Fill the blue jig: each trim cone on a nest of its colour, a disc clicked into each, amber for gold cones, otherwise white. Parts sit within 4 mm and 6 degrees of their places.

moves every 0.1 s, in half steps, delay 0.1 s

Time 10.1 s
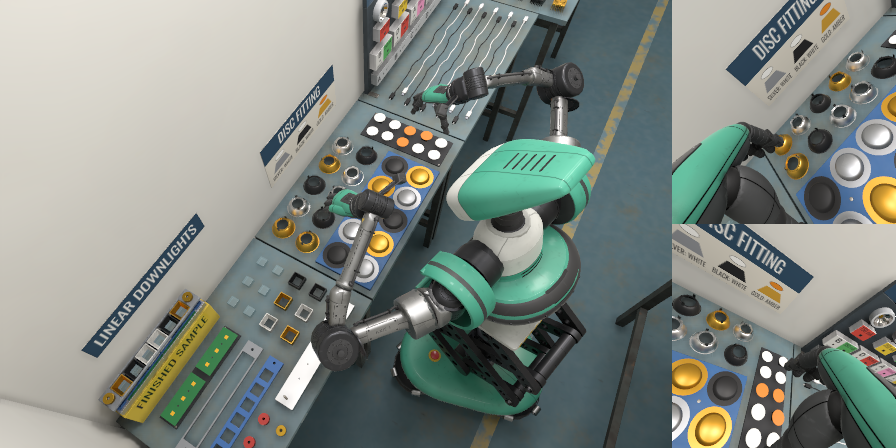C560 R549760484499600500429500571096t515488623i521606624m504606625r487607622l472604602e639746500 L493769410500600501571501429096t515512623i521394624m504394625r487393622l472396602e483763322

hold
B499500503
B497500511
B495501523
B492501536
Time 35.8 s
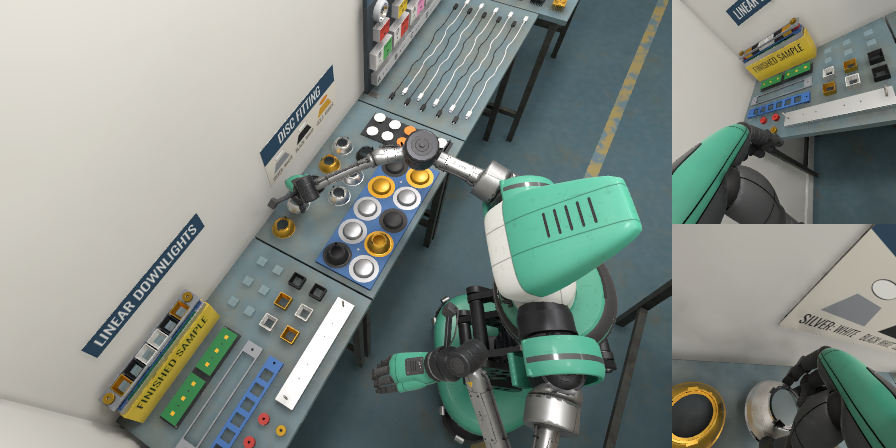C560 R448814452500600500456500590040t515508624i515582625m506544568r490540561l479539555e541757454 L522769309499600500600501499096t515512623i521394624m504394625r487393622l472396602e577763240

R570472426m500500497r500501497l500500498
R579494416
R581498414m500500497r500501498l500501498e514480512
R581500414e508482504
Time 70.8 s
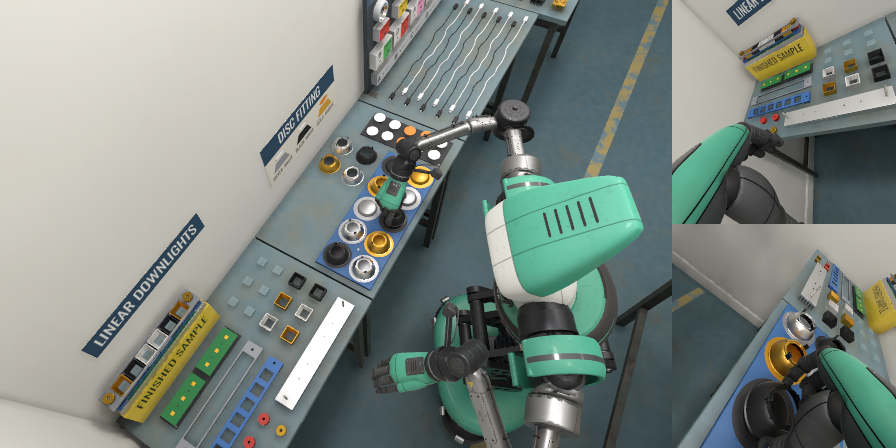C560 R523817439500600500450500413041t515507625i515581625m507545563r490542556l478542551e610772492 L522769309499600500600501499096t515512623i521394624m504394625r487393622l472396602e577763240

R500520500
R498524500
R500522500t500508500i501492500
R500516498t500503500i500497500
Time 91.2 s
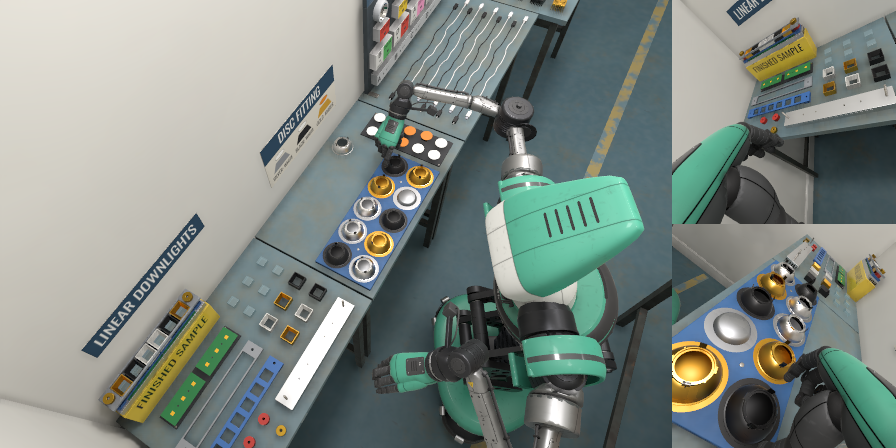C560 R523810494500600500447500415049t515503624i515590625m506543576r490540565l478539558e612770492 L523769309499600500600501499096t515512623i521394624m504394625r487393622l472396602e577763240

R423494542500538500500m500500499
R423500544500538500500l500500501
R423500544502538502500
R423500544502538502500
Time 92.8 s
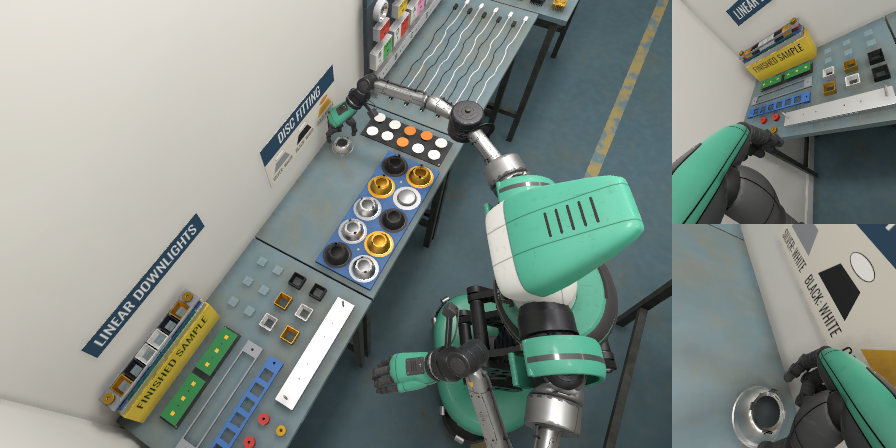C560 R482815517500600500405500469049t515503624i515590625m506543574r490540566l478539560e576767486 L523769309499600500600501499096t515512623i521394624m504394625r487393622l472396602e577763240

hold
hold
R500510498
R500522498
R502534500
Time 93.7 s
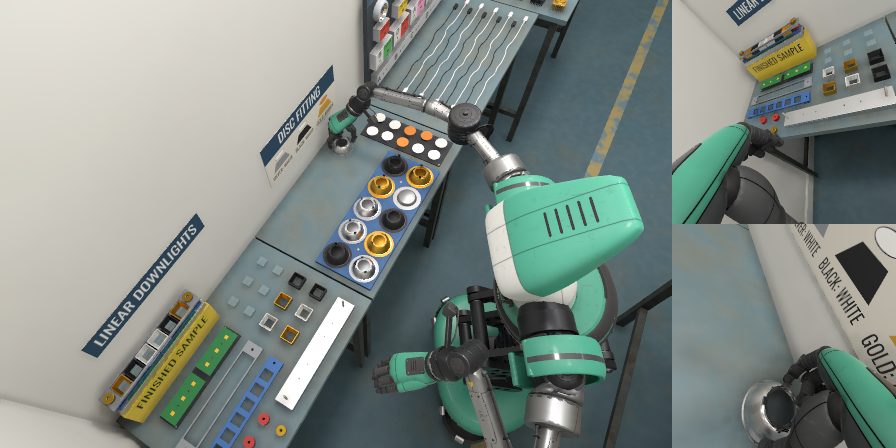C560 R482824517500600500405500469043t515507624i515586625m506543574r490540566l478539560e575769486 L522769309499600500600501499096t515512623i521394624m504394625r487393622l472396602e577763240

Rt500506500i500494500m500500499r500500499l501500499
Rt501511500i501489500m500500497r500500497l501500497
Rt501513500i501487500
Rm500500497r500500497l501500497
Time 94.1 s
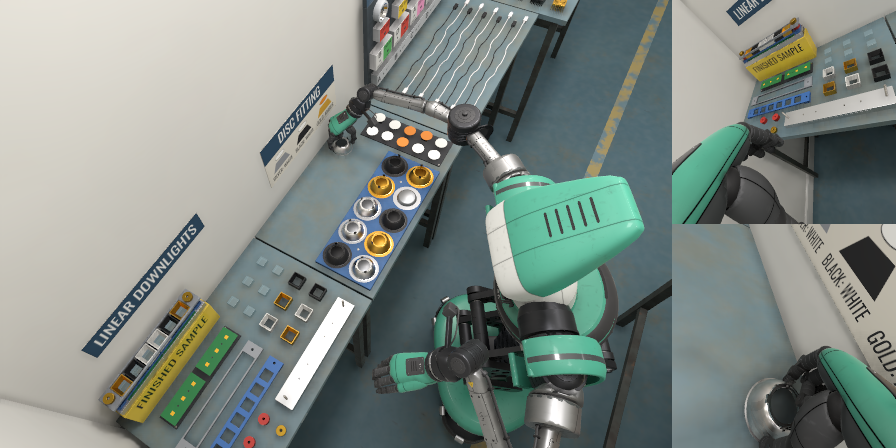C560 R481825517500600500405500469041t515508624i515585625m506544572r490540564l479539558e575770486 L523769309499600500600501499096t515512623i521394624m504394625r487393622l472396602e577763240

R502498500t501513499m500500497r500500497l501500498
R502480500500492500500m500500497l500500498
R502454498500482500500i500488499m500500497r500500497l500500498
R515428482500472500500
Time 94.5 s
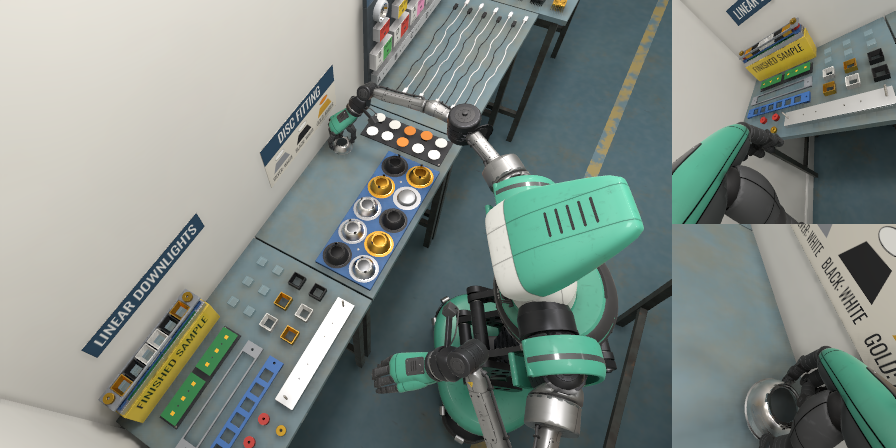C560 R482822517500600500406500465039t515510624i516584626m506544569r490540561l479539555e575769486 L522769309499600500600501499096t515512623i521394624m504394625r487393622l472396602e577763240

R531420463500466500500t500510500m500500497r500501497l500501498
R556444444500462500500
R570474426498460500500m500500497r500501498l500501498
R581494416498460498500
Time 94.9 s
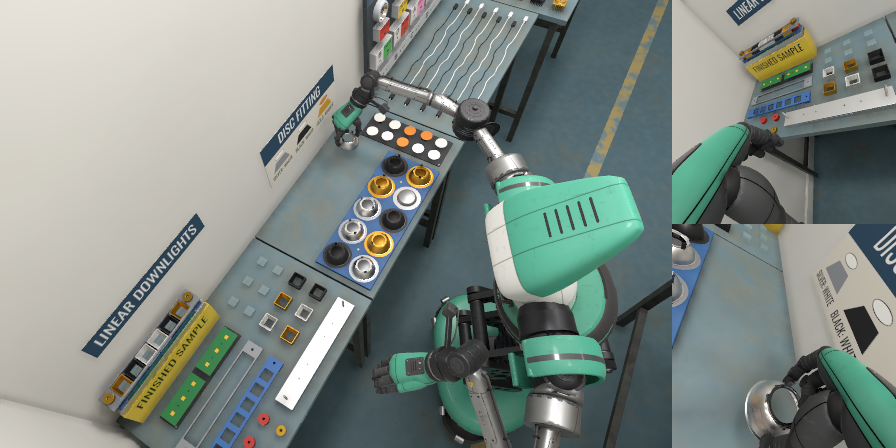C560 R490810508500600501418500443039t515510625i515583625m506544566r490541558l479540553e580766488 L522769309499600500600501499096t515512623i521394624m504394625r487393622l472396602e577763240

R581498414498460498500t500511499m500501498r500501498l500501499
R581500412498458498500
R581500412498458500500
R583500413498458500500m500501499r499502499l500501499e562510504
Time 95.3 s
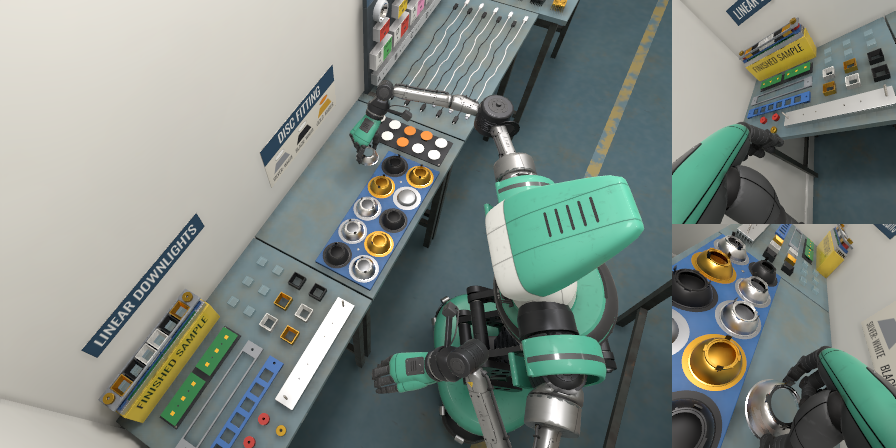C560 R506809491500600501437501422039t515510624i515583625m506545563r490542556l478541551e597768492 L522769309499600500600501499096t515512623i521394624m504394625r487393622l472396602e577763240

R583500415498460498500e556512502
R581500412496460498500e550512500
R579500412496460498500e548508497
R581506414498460498500e544510495
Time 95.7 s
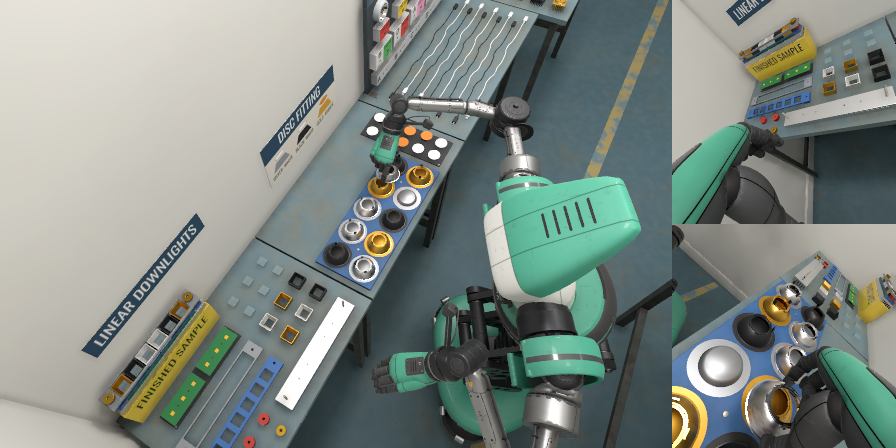C560 R522809473499600501462500407039t515510624i515583625m506545563r490543555l478542551e609770492 L522769309499600500600501499096t515512623i521394624m504394625r487393622l472396602e577763240

R577514420498462498500
R550530446498476498500
R525542473
R508532490
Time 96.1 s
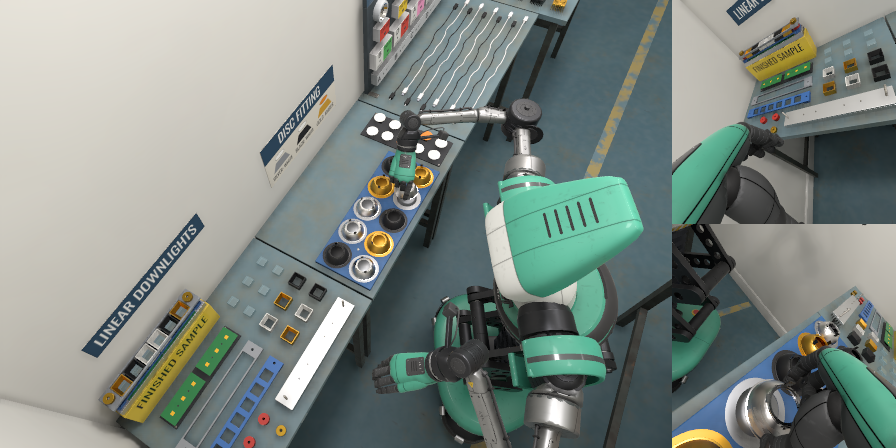C560 R535813460500600501482501402039t515510624i515583625m506545563r490543555l478542551e617771491 L523769309499600500600501499096t515512623i521394624m504394625r487393622l472396602e577763240

R504514498498500500500
hold
hold
R500508498
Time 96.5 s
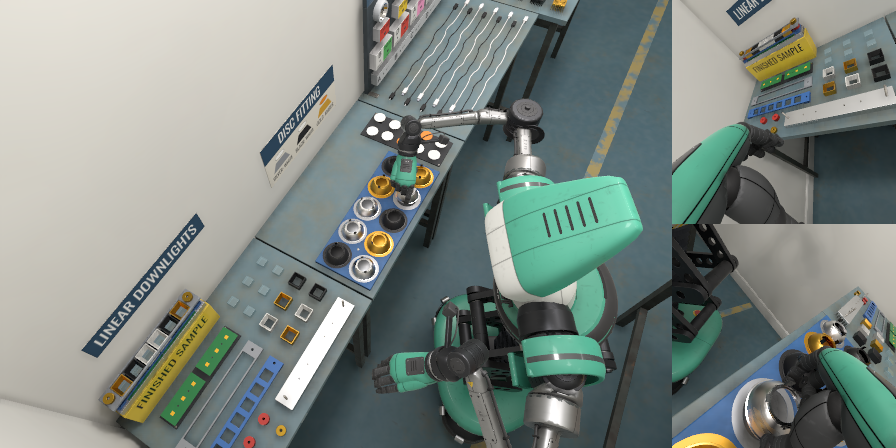C560 R535816460500600500483500402039t515510624i515583625m506545563r490543555l478542551e619771491 L523769309499600500600501499096t515512623i521394624m504394625r487393622l472396602e577763240

R500520500
R500526500
R500524500t500508500i501492500
R500516498t500503500i500497500
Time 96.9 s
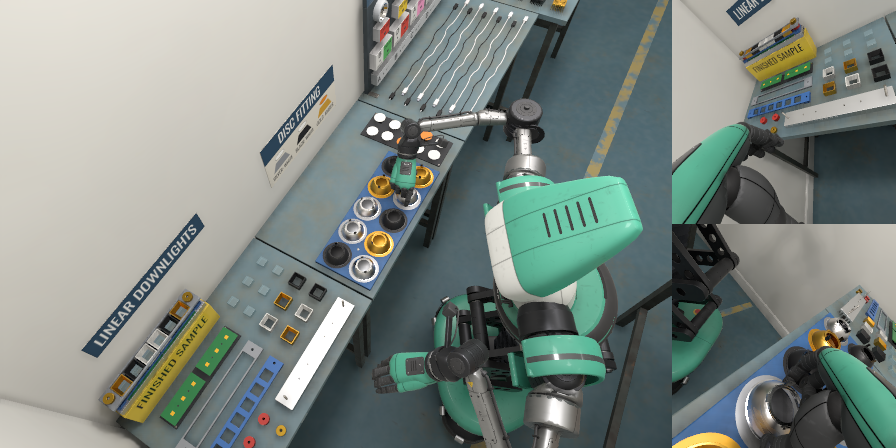C560 R535820460500600500482500402039t515510624i515583625m506545563r490543555l478542551e619771491 L522769309499600500600501499096t515512623i521394624m504394625r487393622l472396602e577763240

R500508500t500499500i500501500
Rt500499500i500501500
R500502500t500499500i500502500
Rt500499500i500502500
Rt500496500i500505500m500499502r500499501l500499501
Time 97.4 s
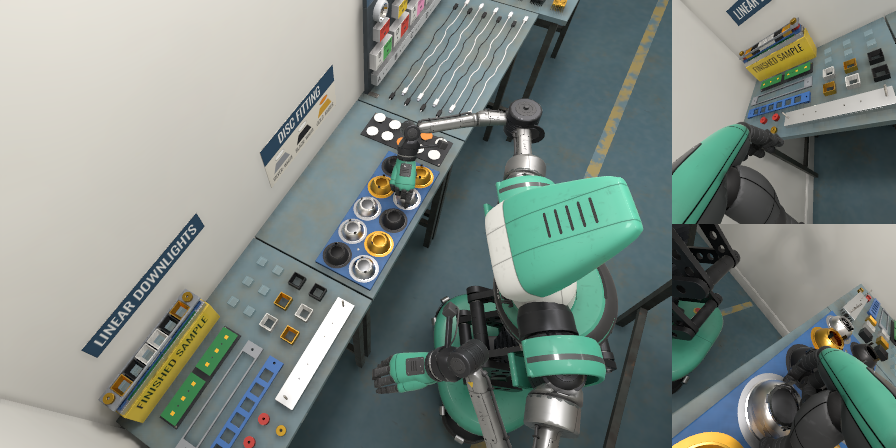C560 R535822460500600500483500402044t514507624i515586625m506545563r490543555l478542551e618771491 L523769309499600500600501499096t515512623i521394624m504394625r487393622l472396602e577763240

Rt500495500i500505500m500499505r500499502l501497503
Rt501496500m500500506r500498506l501497504
R500498500t501499500i501501500m500500506r500499504l500500504
R502490500m500500506r500499507l500500503e502486500 L502490500e498496502
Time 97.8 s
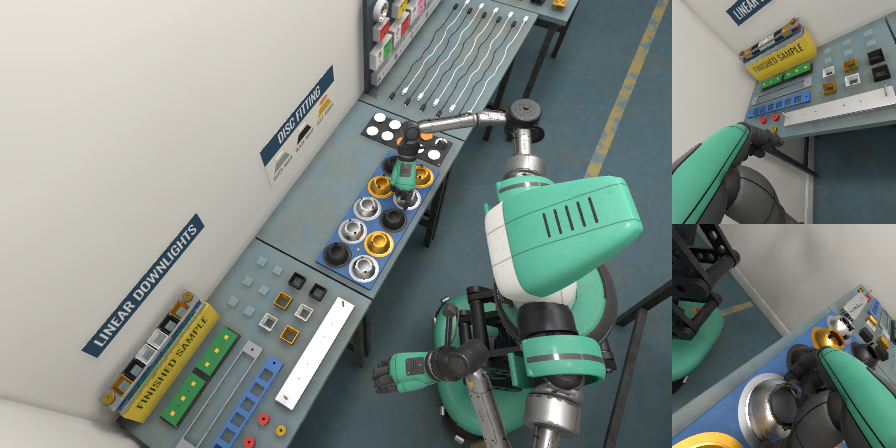C560 R535822460500600500482500402050t514503624i515591625m506544567r490542558l478540553e618771491 L522769309499600500600501499096t515512623i521394624m504394625r487393622l472396602e577763240

R502476500t500501500i500499500m500499505r500499505e502462502 L504476500e498488504
R502462500500500502500r500499505l501500502e502438502 L504462500500500502500e502474504
R502450500r500500502e500430502 L504452500e500466508
R502446500m500500501r500500501l501500502e500434502 L504446500e494464510
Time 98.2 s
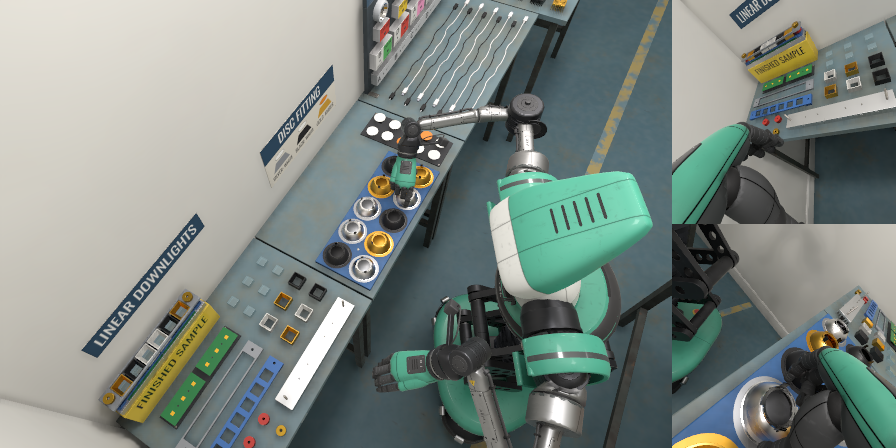C560 R535817460499600500482500402049t515503624i515590625m506544573r490540565l478540556e619764491 L523764309499600501600501499096t515512623i521394624m504394625r487393622l472396602e577760241

R498450500l500500502e500442502 L500450500e498464508
R500460500e498450502 L500460500e502466506
R500462500l500500501e500456502 L500464500e504468504
R500468500e500458502 L500468500e506470504
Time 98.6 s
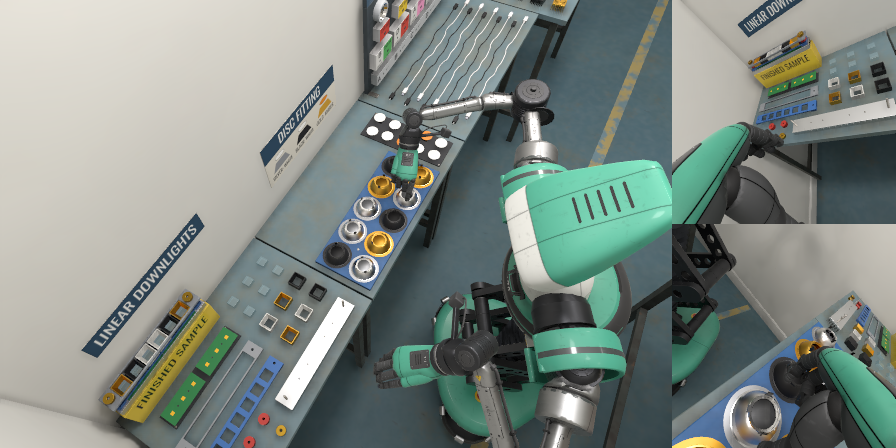C560 R535807460499600500483500402049t515503624i515590625m506544574r490540566l478540559e619752491 L523754309498600501600502499096t515512623i521394624m504394625r487393622l472396602e576753242

R500462500l501499501e500454502 L500462500e506466506
R500458500e500448502 L500458500e508460504
R500458500e500448502 L500458500e506460504
R502462500e498454502 L498462500e504466506
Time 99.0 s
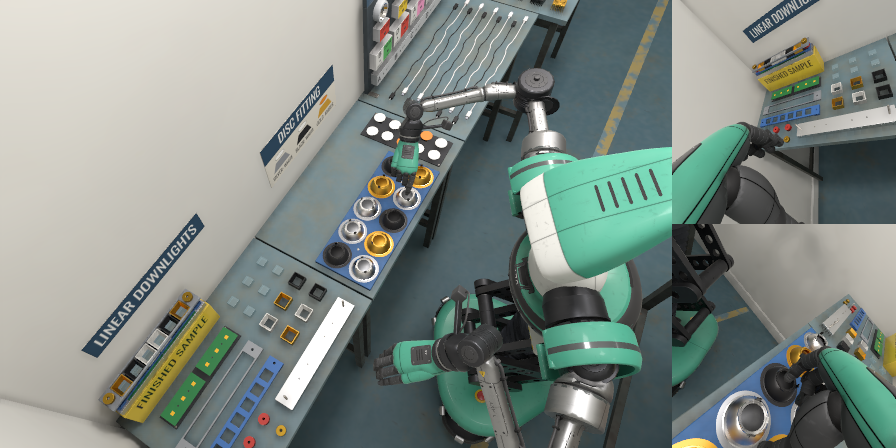C560 R535799460499600500482500402049t515503624i515590625m506544574r490540566l479539560e619742492 L523746309498600501600502499096t515512623i521394624m504394625r487393622l472396602e577746243

R500460500e500454502 L498460500e504466506
R500454500e498450500 L498458500e504462506
R500460500e498454500 L500462500e502466506
R500468500e496464500 L500470500e500476508
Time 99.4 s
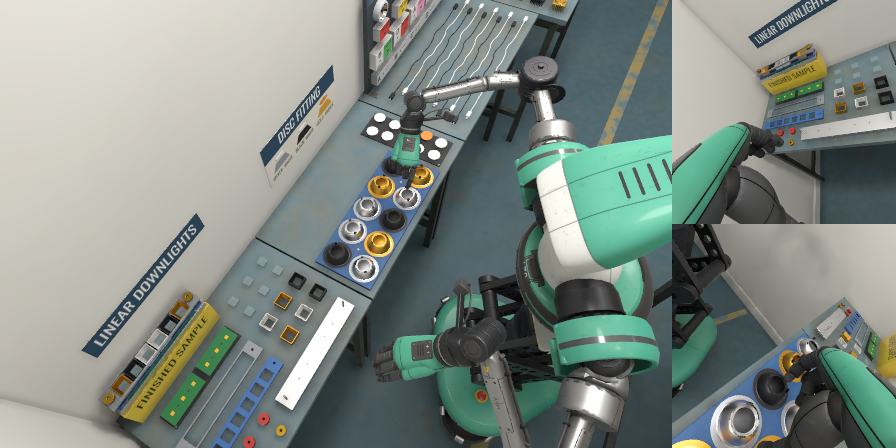C560 R535790460499600500482500402049t515503624i515590625m506544574r490540566l479539560e618732492 L523737309498600501600502499096t515512623i521394624m504394625r487393622l472396602e578738245

R498474500e496464500 L498474500e504476506
R498480500e496464500 L496480500500500498500e506478504
R502492500500500498500e494478500 Le500490506
hold
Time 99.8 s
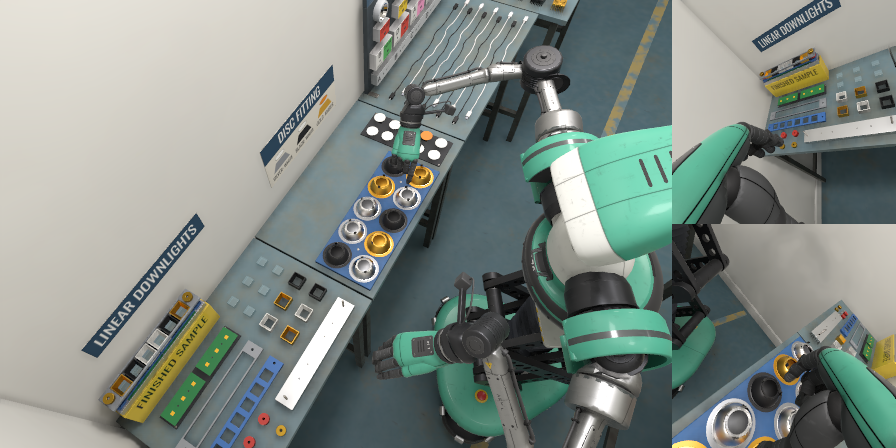C560 R535785460499600500482500402049t515503624i515590625m506544574r490540566l479539560e618724492 L522732309499600501600501499096t515512623i521394624m504394625r487393622l472396602e579733246

hold
R498496500
hold
R500498502500502500500
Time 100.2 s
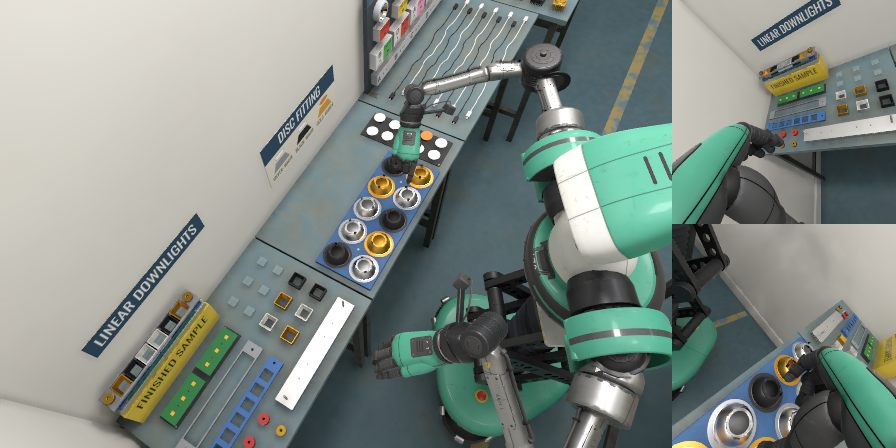C560 R535785460500600500483500402049t515503624i515590625m506544574r490540566l479539560e617724492 L522732309500600501600500499096t515512623i521394624m504394625r487393622l472396602e578733246

R497502518500512500500
R493508536502524500500
R491512548502534500500
R488514552500538500500t500503500i500497500
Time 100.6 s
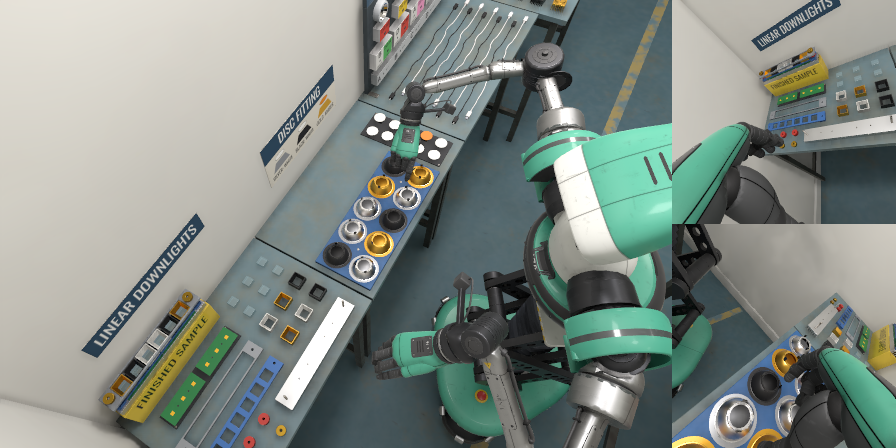C560 R534786463500600500474500403049t515503624i515590625m506544574r490540566l479539560e619723492 L522732309499600501600501499096t515512623i521394624m504394625r487393622l472396602e578733246

R488514554500540500500t500508500i500492500
R488514554500538502500t500512500i500488500
R488514556502540502500t500501500i500499500
R488514554502540500500t500505500i500495500m500500499r500500499l500500499
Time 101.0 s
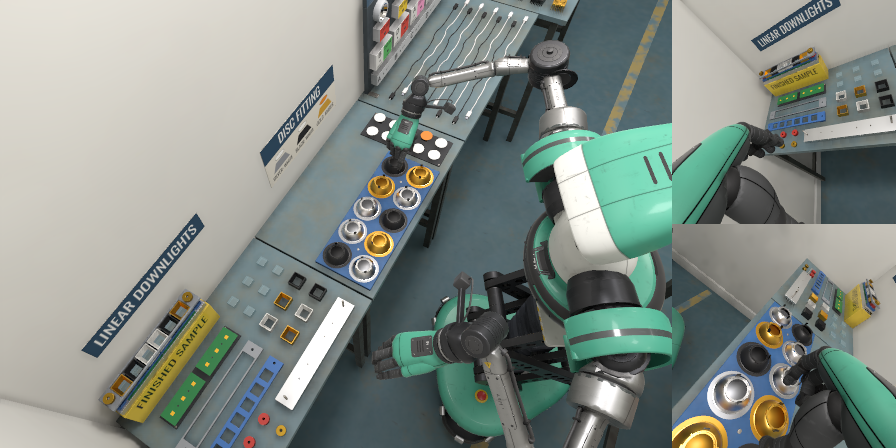C560 R532789474501600500449500414039t515510624i515583625m506544574r490540566l479539560e622721492 L522732309499600501600501499096t515512623i521394624m504394625r487393622l472396602e578733246

R488514554502538500500t500499500m500499500r501500500l500500499
R488514554500538500500t500503500m500499500r501500500l500501500
R488514556500540500500t500504500i500498500m500500501r500500501l500500501
R488516554500540500500t500501500i500499500r499500500
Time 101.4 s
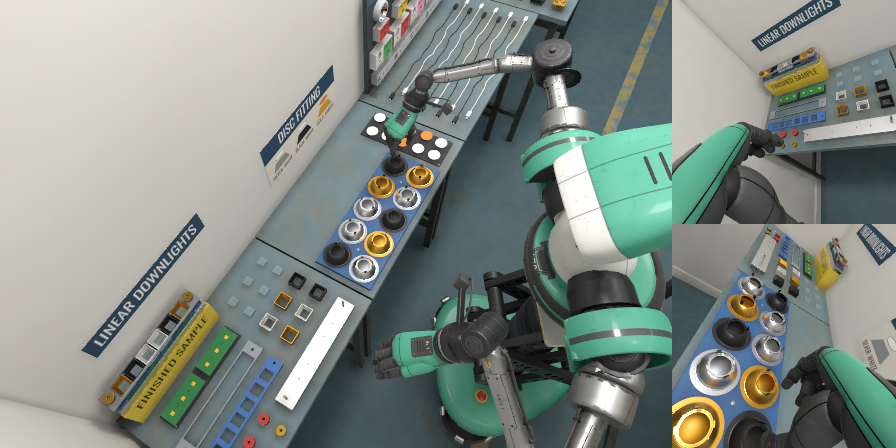C560 R530792485501600500427501432034t515512625i515579625m506543574r491540566l479539559e624720491 L522732309499600501600501499096t515512623i521394624m504394625r487393622l472396602e578733246

R488514554502538502500t500505499i501494499m500501499r499500499l500500499
R488514554502538502500t500501500i500499500m500501500r499500500l501500500
R488514554502540500500t500503500i500497500m500500499
R488516554502540500500t500500501i500502500m500500501
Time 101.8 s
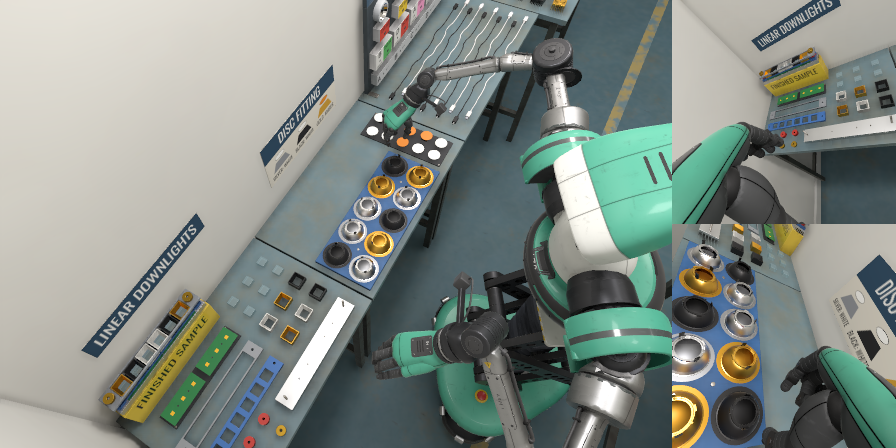C560 R527795497500600500411500455028t515516624i515575625m506544574r490540566l479539559e624720491 L522732309499600501600501499096t515512623i521394624m504394625r487393622l472396602e578733246

R488514554502538500500
R488514554500538500500t500499500i500502500r501500500
R488514554500540500500
R488514554502540502500
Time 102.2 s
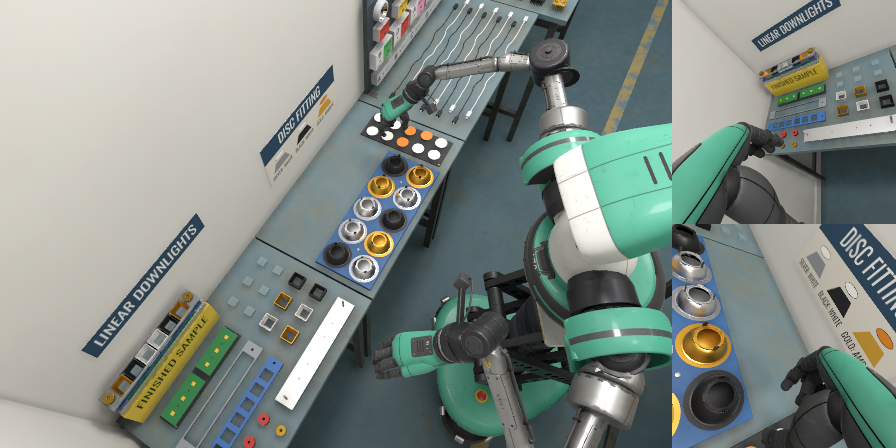C560 R525799508501600500402501482029t515516625i515577625m506544575r490540566l479539560e622720492 L522732309499600501600501499096t515512623i521394624m504394625r487393622l472396602e578733246

R488514554502538500500
R488514554502538500500
R488514556502540500500
R488516554502540500500
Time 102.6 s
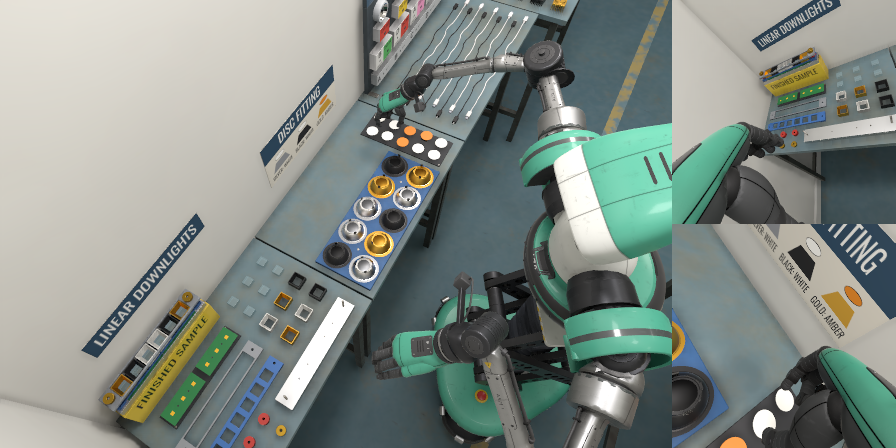C560 R522802519501600500400501510030t515516625i515577625m506544575r490540566l479539560e619722492 L523732309499600501600501499096t515512623i521394624m504394625r487393622l472396602e578733246

R488514554502540500500
R488514554502540500500
R488514556502540502500
R488516556502538500500
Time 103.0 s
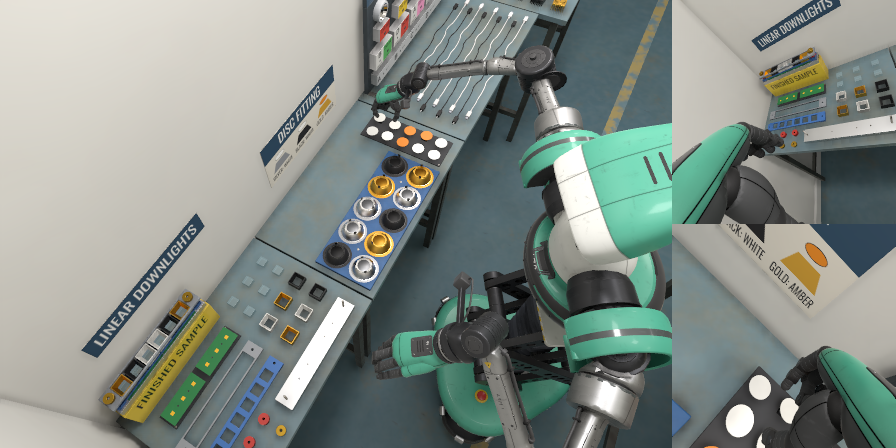C560 R520805531501600500407501538030t515516625i515577625m506544575r490540566l479539560e614726492 L522732309499600501600501499096t515512623i521394624m504394625r487393622l472396602e578733246

R488514554500538500500
R486516552500538500500
R489528548502534500500
R491542538502526500500
